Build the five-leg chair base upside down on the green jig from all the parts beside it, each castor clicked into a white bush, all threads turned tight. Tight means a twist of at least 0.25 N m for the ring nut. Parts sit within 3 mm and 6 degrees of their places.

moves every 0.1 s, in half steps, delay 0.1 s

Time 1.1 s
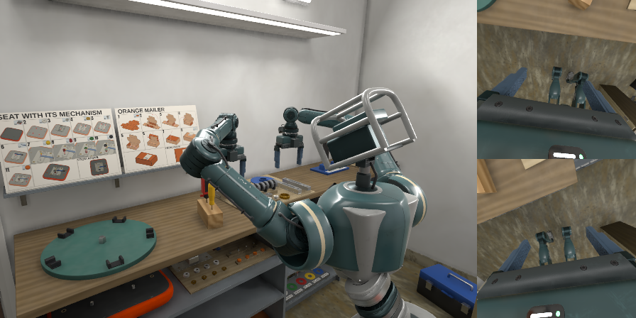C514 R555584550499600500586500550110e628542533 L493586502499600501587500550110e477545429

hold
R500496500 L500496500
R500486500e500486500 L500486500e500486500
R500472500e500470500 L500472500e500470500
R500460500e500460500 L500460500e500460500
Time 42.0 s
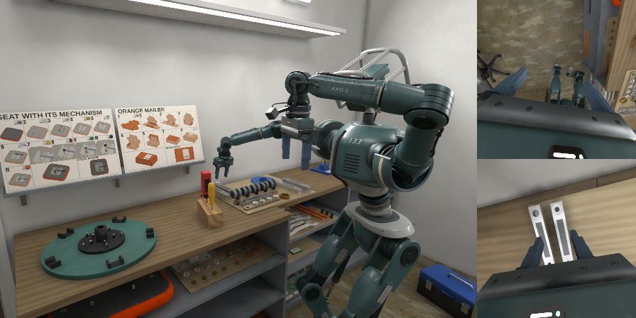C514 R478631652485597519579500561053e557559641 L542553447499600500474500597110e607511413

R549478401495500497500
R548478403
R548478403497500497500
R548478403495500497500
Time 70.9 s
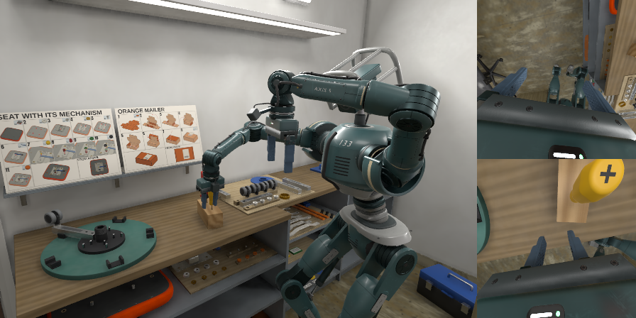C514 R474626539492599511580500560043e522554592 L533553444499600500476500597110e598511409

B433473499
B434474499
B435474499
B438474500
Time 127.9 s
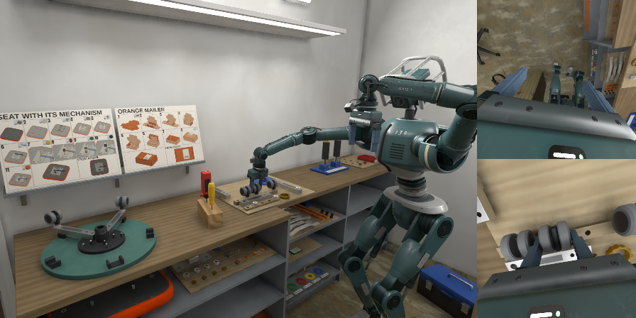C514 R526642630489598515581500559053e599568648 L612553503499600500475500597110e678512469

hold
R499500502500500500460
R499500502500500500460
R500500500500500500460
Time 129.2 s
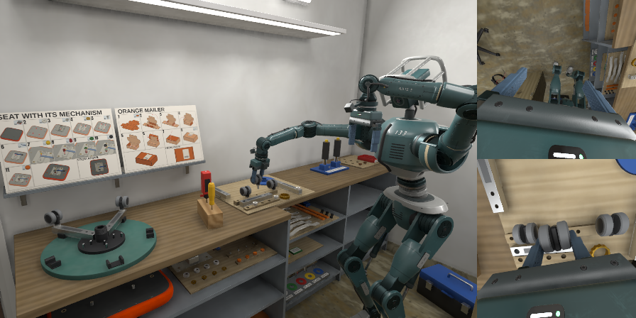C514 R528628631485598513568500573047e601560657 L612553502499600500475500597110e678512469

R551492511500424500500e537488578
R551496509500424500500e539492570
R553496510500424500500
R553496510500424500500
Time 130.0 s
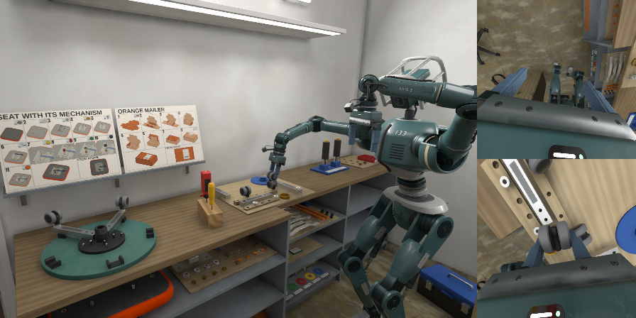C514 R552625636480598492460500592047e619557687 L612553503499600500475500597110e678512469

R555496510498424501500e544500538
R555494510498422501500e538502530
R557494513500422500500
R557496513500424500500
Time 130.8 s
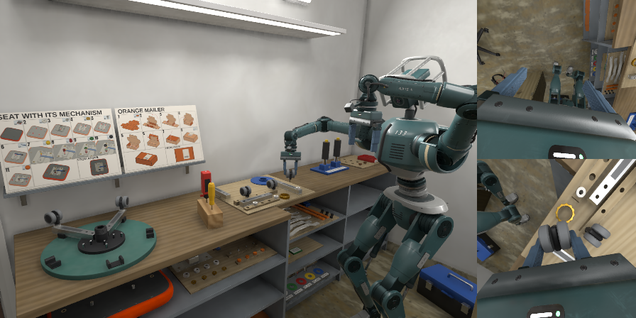C514 R577623642500597476400500498047e635559700 L612553503499600500475500597110e678512469

R556498515499424498500
R550512515499432498500
R540528513498444499500
R525536507498466499500
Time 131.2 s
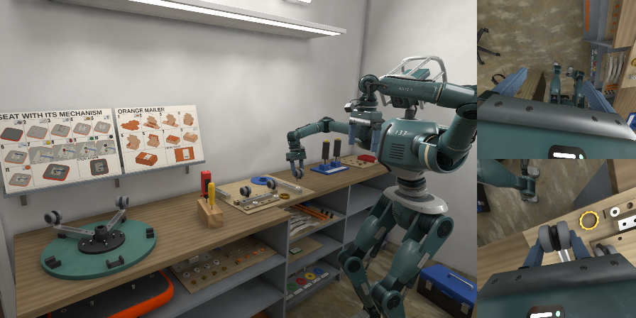C514 R588625645513597478415500447047e640560702 L612553503499600500475500597110e678512469

R508534502
R500520500
R500506500
hold
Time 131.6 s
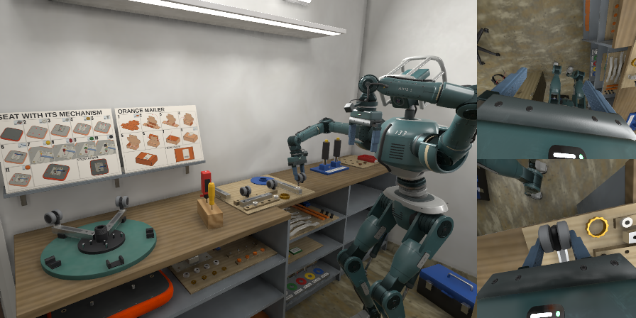C514 R590630645516596479421500439047e640562702 L612553503499600500475500597110e678512469

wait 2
R499506498
R499514496498502499500
R501512498
R500506500498500501500
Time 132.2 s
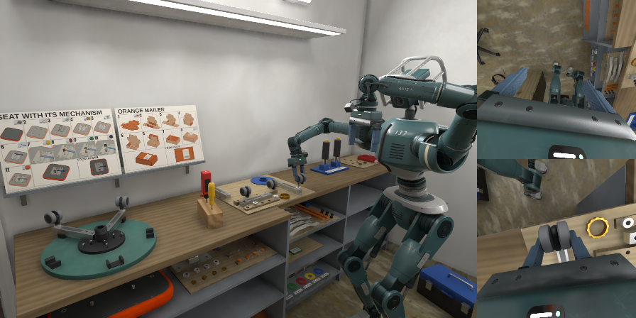C514 R590632645516596479420500440047e639562702 L612553503499600500475500597110e678512469

R498506499
R500508500500500500500
R500510500
R500512500
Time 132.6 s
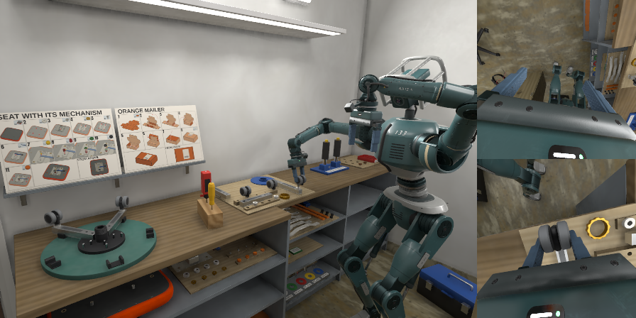C514 R590634645515596478420499440047e639562702 L612553503499600500475500597110e678512469

hold
hold
hold
R500508500e494494498
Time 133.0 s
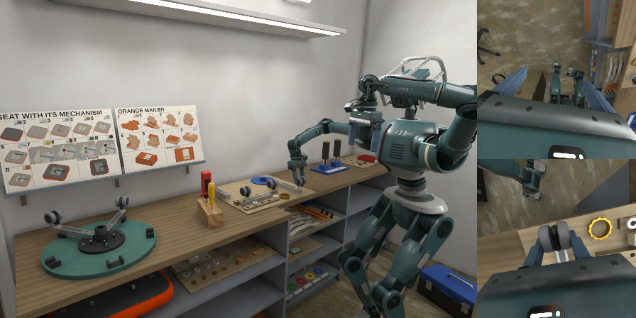C514 R590635645515596478420499440047e639562702 L612553503499600500475500597110e678512469

R500518500
R502524501
R506528502501500498500
R507534504
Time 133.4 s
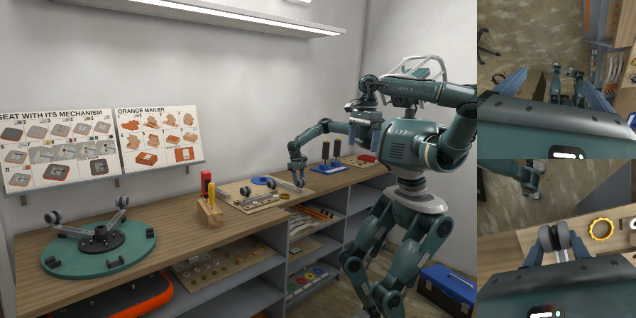C514 R590638645515596478420498440047e638562702 L612553503499600500475500597110e678511469

R509540504
R509540504
R507538504
R503522503
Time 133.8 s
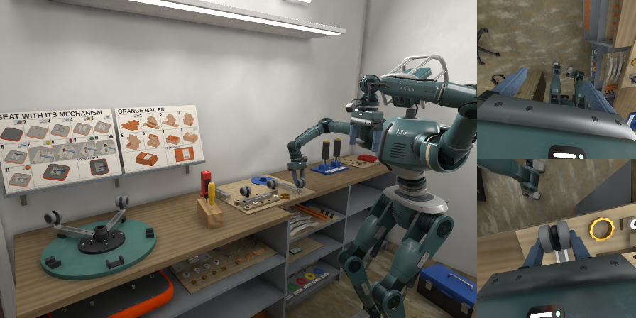C514 R590638645515596478420498440047e638562701 L612553502499600500475500597110e678511468

R502506501
R500498500500500500500
R500490500
R500488500
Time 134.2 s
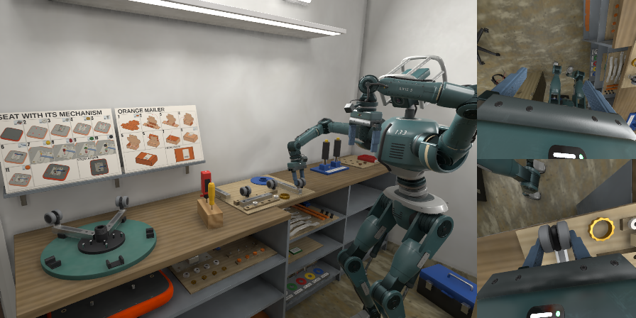C514 R590638645515596478420499440047e638562702 L612553503499600500475500597110e678511469

hold
hold
R500498500
hold
hold
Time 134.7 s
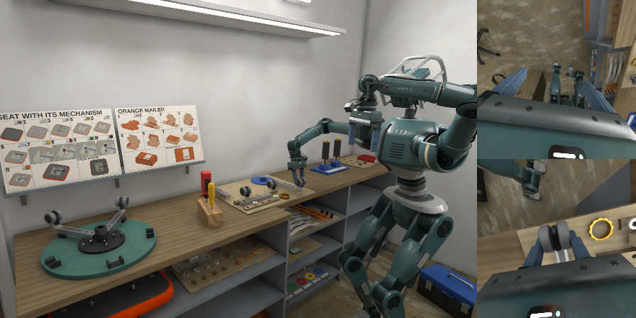C514 R590637645516596477420499440047e639562702 L612553503499600500475500597110e678511469

R500506500
R500512500
R499508502
hold
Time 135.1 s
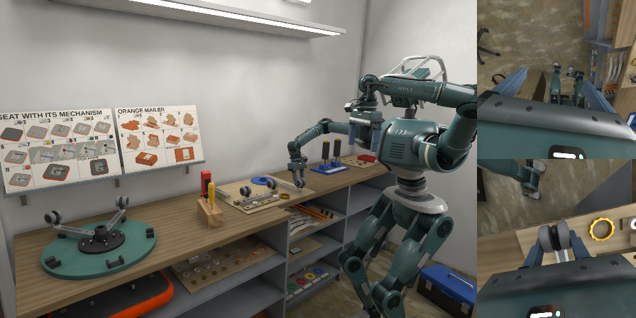C514 R590638645515596478420499440047e638562702 L612553503499600500475500597110e678511469

hold
R500504500500500500510
R500504500500500500505
hold
hold
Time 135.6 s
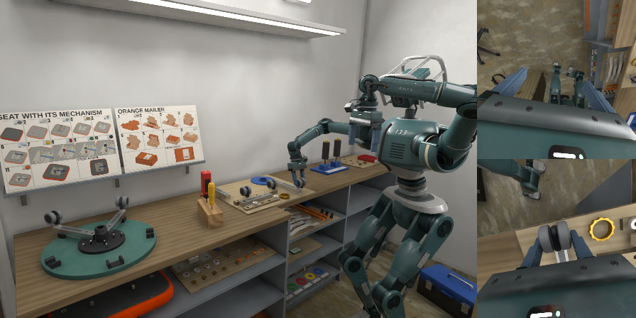C514 R590638645515596478420499440052e638562701 L612553503499600500475500597110e678511469

R502498501
R499484504
R494466509
R490450514
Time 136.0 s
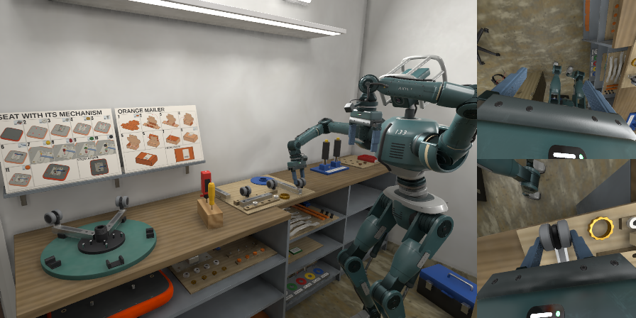C514 R590636646515596478420499440052e639562702 L612553503499600500475500597110e678511469

R484444521502500501500
R466460543507500504500
R450484565514500510500
R437508583519500513500
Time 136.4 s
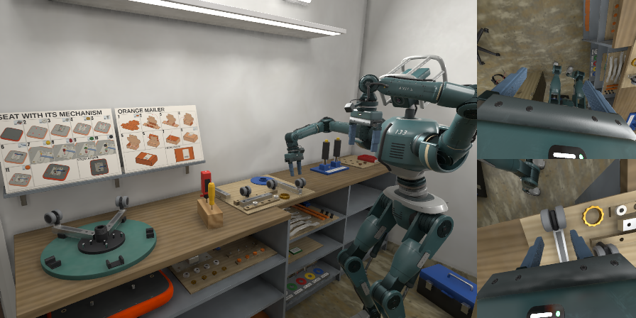C514 R584626653513597481420499440052e640561703 L612553502499600500475500597110e678511469

R434524588521500514500
R437538583521500514500e480498489 Le499500502
R444544570519498513500
R466542543512498509500
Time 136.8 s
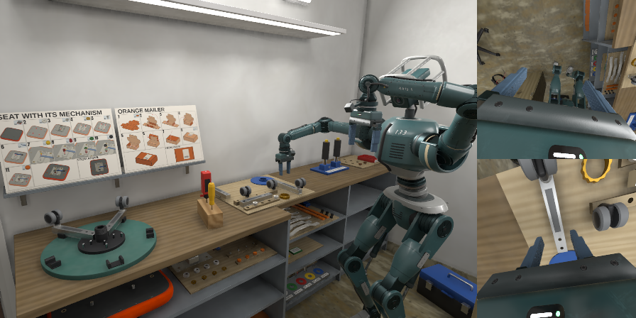C514 R570632671503600496420500440052e638561701 L612553503499600500475500597110e678511469

R487540517
R497524503
R500508500
hold
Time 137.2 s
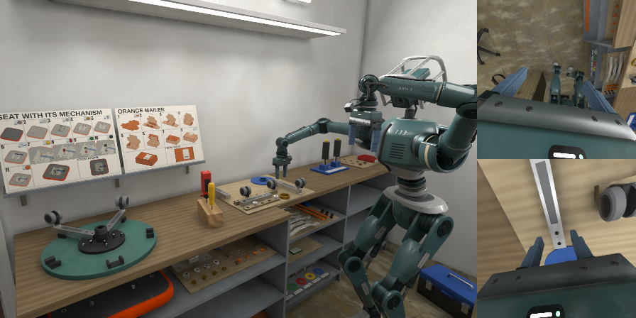C514 R567639675500600500421500439052e635562700 L612553503499600500475500597110e678511469

hold
hold
R500514500500502500491
R500530500
R501542498
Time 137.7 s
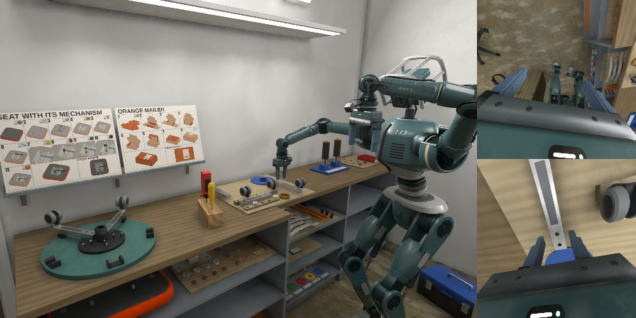C514 R567641675500600500420500440043e635562700 L612553503499600500475500597110e678511469

R501546498
R500540500502502501500
R500530500
R500518500
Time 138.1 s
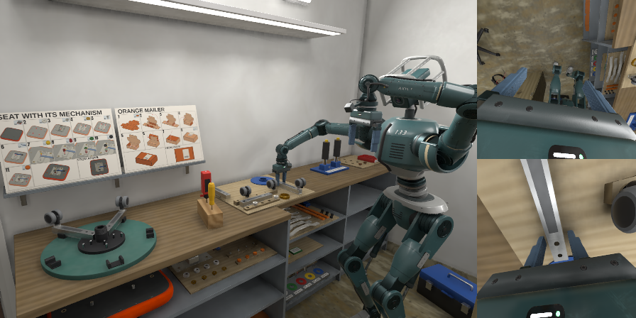C514 R567650675500600501420500440043e632564698 L612553503499600500475500597110e678511469

hold
hold
hold
R499500502500500500460
R499500502500500500460
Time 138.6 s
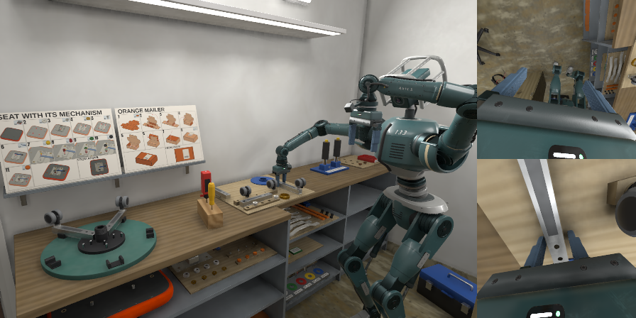C514 R567651675500600501420500440043e632565698 L612553503499600500475500597110e678511469

R500500500500500500461
hold
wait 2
R501492498
R501476498
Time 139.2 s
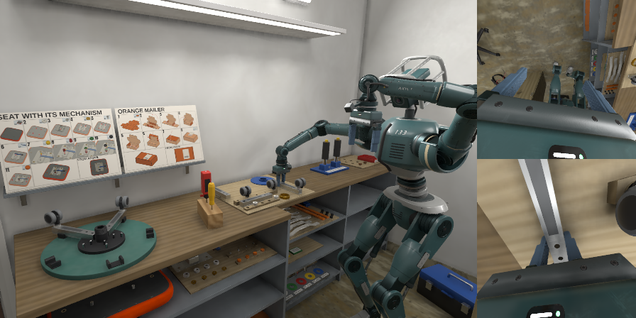C514 R567651675500600501420500440030e632565698 L612553503499600500475500597110e678511469

R497452495498504499500
R493432488498508499500
R483416477498514499500e496478499 Le499500502
R476408467498522499500e486474490
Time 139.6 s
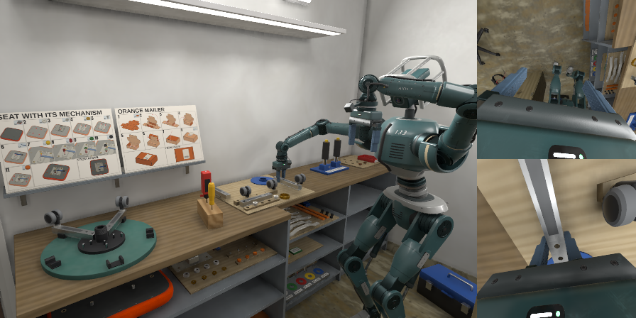C514 R567642674499600501418500443030e634563699 L612553503499600500475500597110e678511469

R472406457498528499500
R472408456498530499500
R471410459499528498500
R469406459500528500500
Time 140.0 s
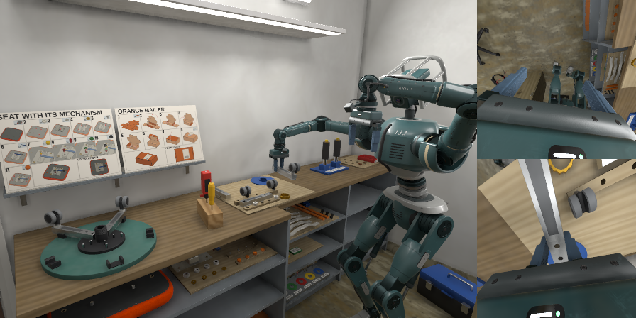C514 R560620664499600501407500463030e628556695 L612553503499600500475500597110e678511469

R472408457500528500500
R472408457498528499500e469464467
R471410459498528499500e468462463
R473412460498526499500e467462458
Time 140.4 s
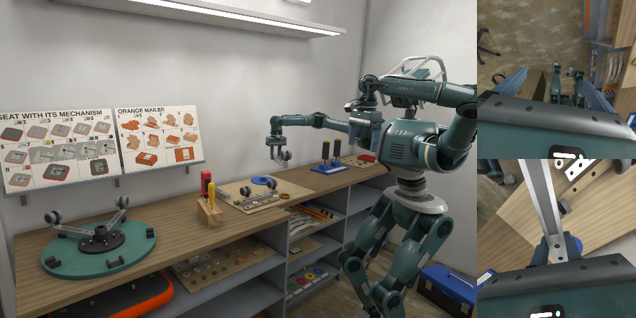C514 R555602656500600501402500481030e622551689 L612553503499600499475500597110e678511469

R478426465498522499500
R483448477499516502500
R491470487499508502500
R497488495498502499500
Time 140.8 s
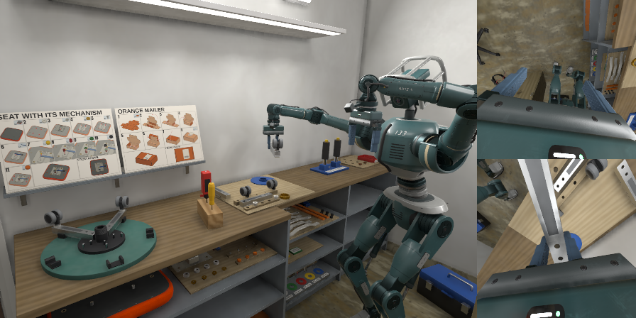C514 R549586649499600501400499499030e616544681 L612553502499600500475500597110e678511469

hold
hold
hold
hold
R500500500496500501500
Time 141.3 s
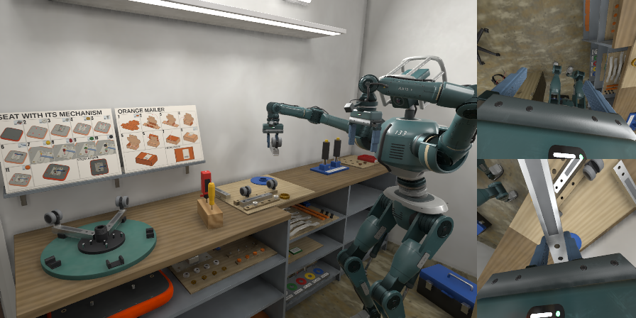C514 R549585649500600501400500499030e616544681 L612553503499600500475500597110e678511469

hold
R502498499
hold
hold
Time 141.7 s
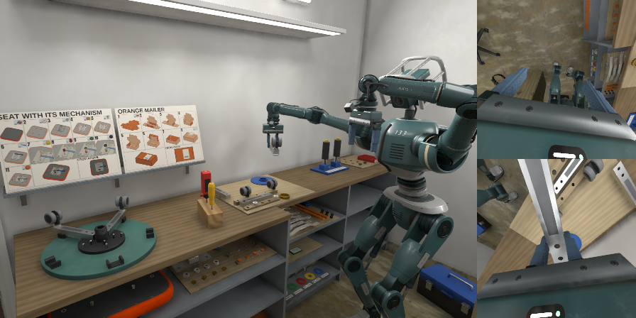C514 R549585649500600500400500499030e616544681 L612553503499600500475500597110e678511469

R500498500
hold
B503501500
B507503500
B512505500
B518507500
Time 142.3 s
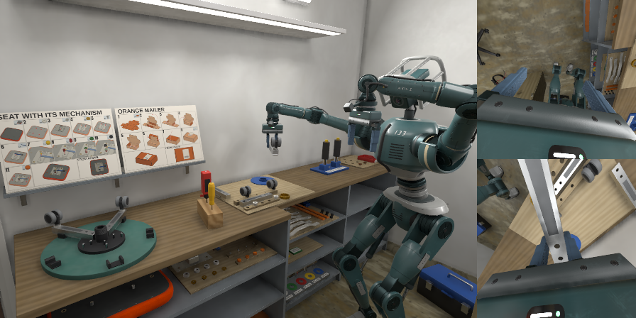C514 R548585648499600500400499499030e615544680 L610553501499600499475500597110e677511468

B523509501
B527511501
B531513501
B536515500
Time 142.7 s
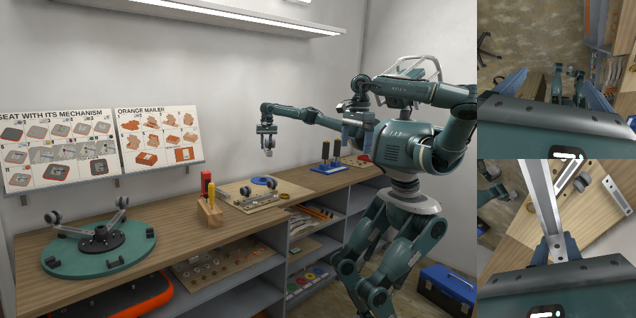C514 R538585640499600500400499499030e607544674 L601553494499600499475500597110e669511462

B540516500
B544518501
B547519501
B551521501
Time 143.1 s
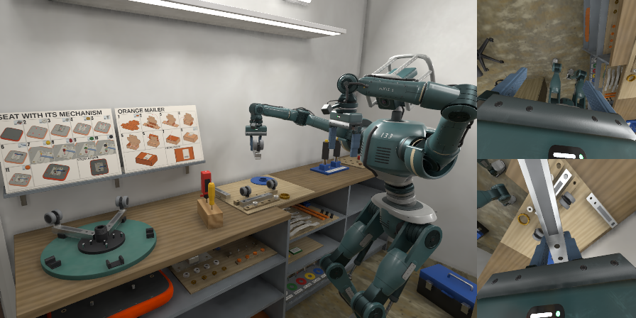C514 R522585628500600500400500498030e592544662 L585553482499600499474500597110e654511450

B555522501
B557523501
B559524501
B561525501
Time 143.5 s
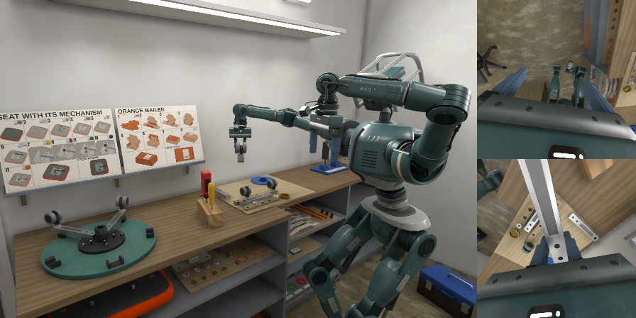C514 R501585611500600500400500498030e571544647 L564553466499600500474500597110e634511435

B563526501
B565526501
B567527501
B568527501
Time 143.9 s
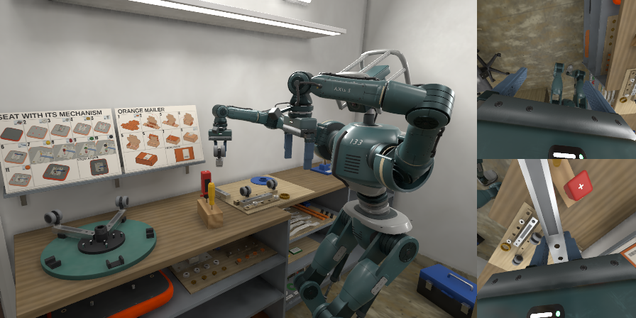C514 R477585592500600500400500498030e546544628 L540553447499600500474500597110e610511416

B567527501
B567528502
B567528502
B567527501
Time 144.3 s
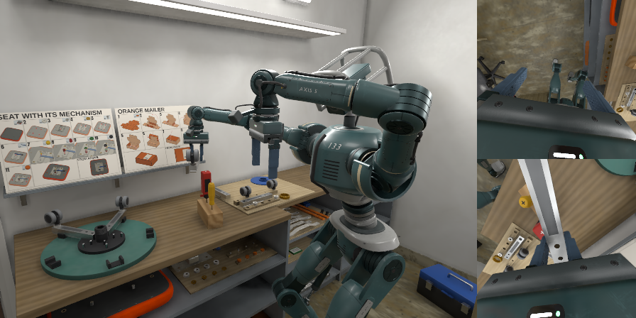C514 R451585572500600500400500497030e520544608 L515553427499600499473500596110e585511396

B565526501
B563526501
B561525501
B559524501
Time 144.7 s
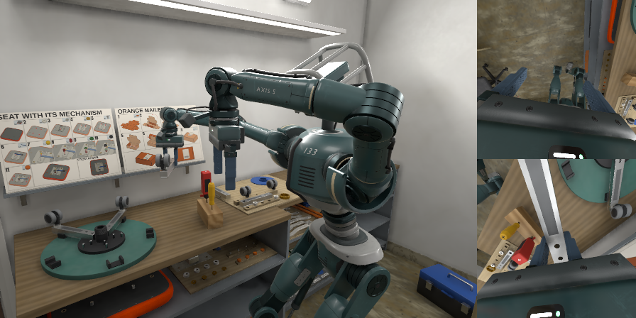C514 R423585550500600500400500497030e489544583 L488553405499600500473500596110e555511372

B557523501
B554522501
B551521501
B547519501
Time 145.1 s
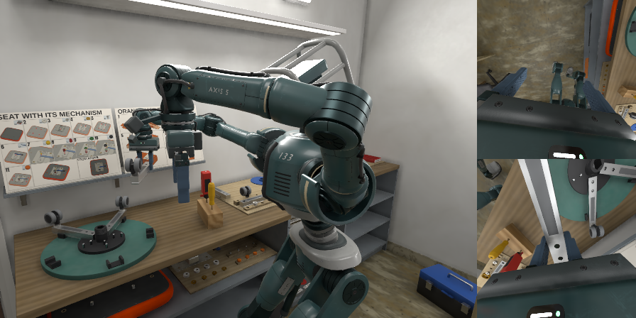C514 R404585535500600500400500497030e473544571 L469553390499600500473500596110e539511360

B544518501
B540516500
B536514500
B532513501
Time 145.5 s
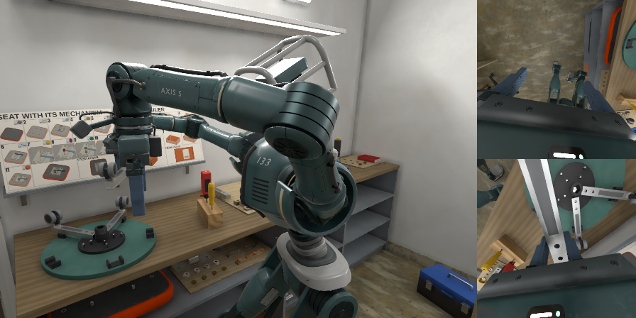C514 R388585522500600500400500497030e456544557 L454553377500600500473500596110e522511347

B527511501
B522509500
B517507500
B512505500
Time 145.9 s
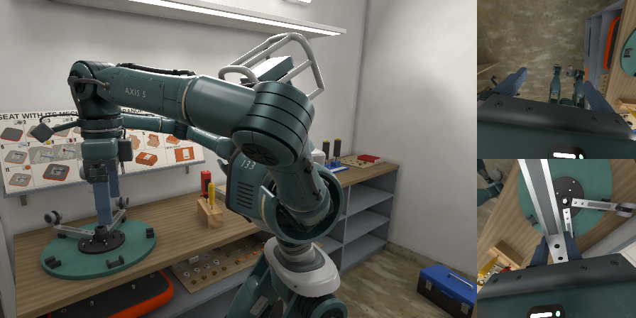C514 R378585514500600500400500496030e445544549 L444553369500600500473500596110e512511338

B507503500
hold
hold
R500500500
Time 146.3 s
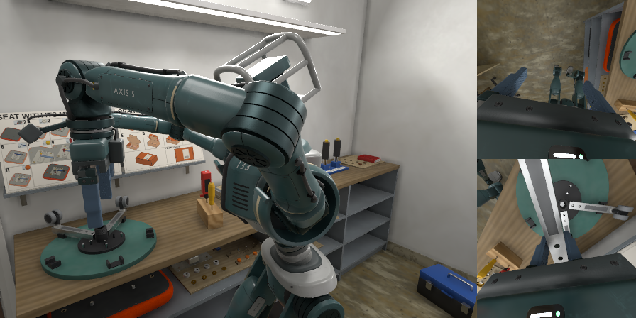C514 R376585512500600500400500496030e442544546 L442553368499600500473500596110e509511336

R494512492498506499500
R488528482498512499500
R477550471498520499500
R468572463498528499500
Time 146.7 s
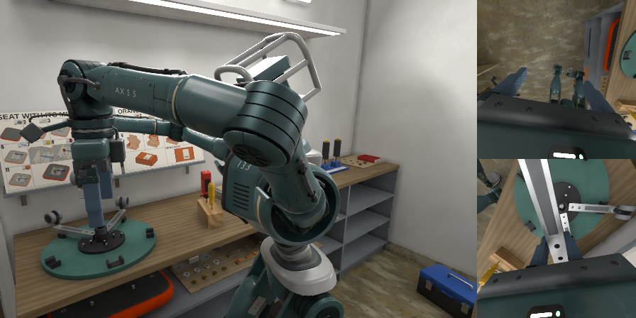C514 R374590510500600500400500503030e441545545 L442553368499600500473500596110e509511336

R462584455498534501500
R461588453498534501500
R461586453498534501500e469530446
R461586453498534501500e467532438
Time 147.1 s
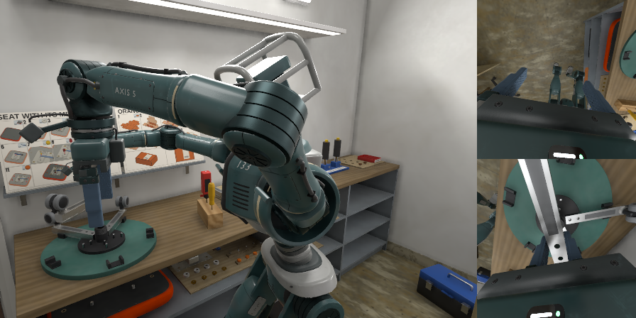C514 R366609500500600500404501528030e434552536 L442553368499600499473500596110e509511336

R461586453498534501500
R462588455498534501500
R468586463499528502500
R478578474499518502500
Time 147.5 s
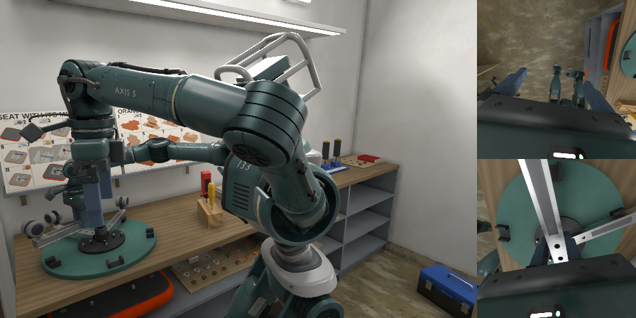C514 R358629490501600499415501552030e427561520 L442553368499600499473500596110e509511336

R487558486497508503500
R495538497
R498518499
R498504499499500502500
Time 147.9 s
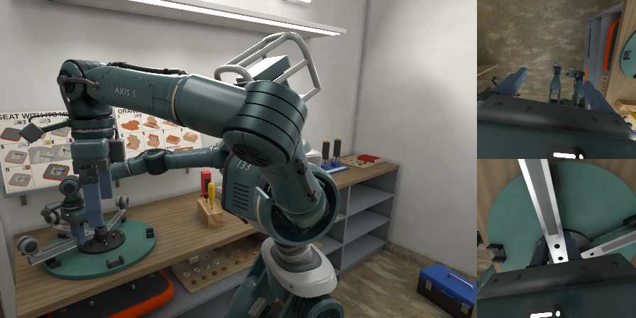C514 R356641488500600499418501557030e426570511 L442553368499600499473500596110e509511336

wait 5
R498496499
hold
R499496498
hold
